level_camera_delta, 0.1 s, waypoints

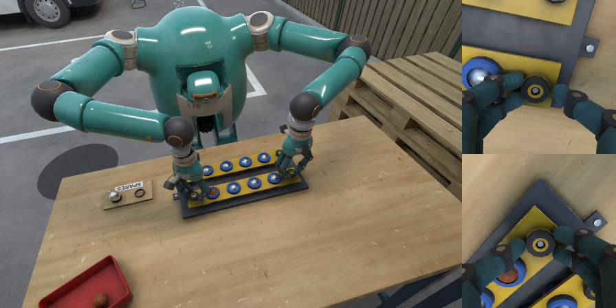R -140 589 441, -1 100 0, -87 0 49, 27, tips 0 -22 145, 12 22 146, -12 21 146. L 162 588 518, 0 100 0, 93 0 37, 28, tips 0 22 145, 12 -23 147, -12 -22 147. Base. Camera 1493, -4 70 71, 100 5 0

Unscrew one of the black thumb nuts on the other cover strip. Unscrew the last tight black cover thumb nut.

R499496499500558500501t500499500i500500500m500501500 L499496499500558500502t500502500i500500500m500500500 B500500500
